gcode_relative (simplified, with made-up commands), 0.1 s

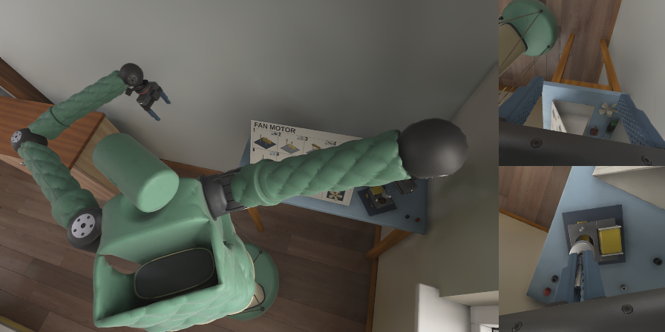R 23 -829 168, -2 21 -98, 100 8 0, 5. L 622 9 383, -12 -17 -98, 82 -58 0, 90. Base. Camera -312 -313 1296, 49 1 -87, -24 -96 -15

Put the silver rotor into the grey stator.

T1 G91 G1 X0.5 Y-0.6 Z-5.5 A0.0 B0.0 C0.0 S0.0
